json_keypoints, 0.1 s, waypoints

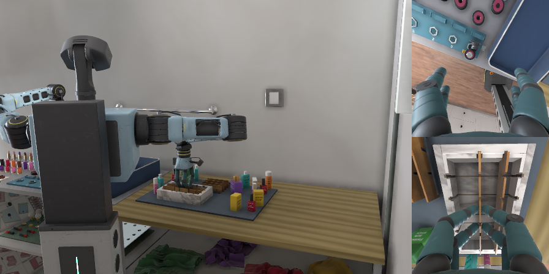R 375 -295 59, 0 0 -100, -91 42 0, 3, tips 19 -10 130, 19 9 131, -19 9 131, -19 -10 130. L 508 286 254, 0 0 -100, 0 -100 0, 112, tips 19 66 131, 19 -66 131, -19 -66 131, -19 66 131. Base. Camera -1180 -402 599, 98 1 -20, 0 -100 -2
{"right": {"points": [374.9, -294.6, 179.3, 385.8, -299.6, 59.4, 365.1, -290.0, 59.3], "thumb": [18.6, -9.9, 130.3], "index": [18.6, 9.2, 130.7], "middle": [-18.6, 9.1, 130.5], "ring": [-18.6, -9.9, 130.4]}, "left": {"points": [508.7, 285.6, 373.8, 508.4, 219.8, 253.8, 508.5, 351.5, 253.8], "thumb": [18.6, 66.1, 131.0], "index": [18.6, -66.1, 131.0], "middle": [-18.6, -66.1, 131.0], "ring": [-18.6, 66.1, 131.0]}, "base": [0.0, 0.0, 0.000]}

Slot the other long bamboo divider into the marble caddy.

{"right": {"points": [375.3, -293.9, 185.8, 386.4, -299.7, 65.8, 363.7, -289.2, 65.8], "thumb": [18.6, -10.4, 130.2], "index": [18.6, 11.2, 130.7], "middle": [-18.6, 11.1, 130.5], "ring": [-18.6, -10.6, 130.2]}, "left": {"points": [508.6, 285.5, 373.9, 508.5, 219.6, 253.9, 508.5, 351.3, 253.9]}, "base": [0.5, 0.2, 0.000]}
